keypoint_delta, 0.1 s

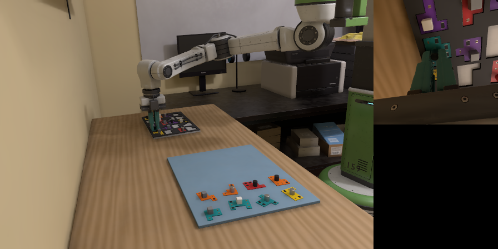R -152 378 1141, -1 100 0, 96 1 29, 11. Base. Camera 404, -2 32 95, 100 6 0

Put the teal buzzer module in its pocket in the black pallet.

R500500500487501496516501505 B500500500
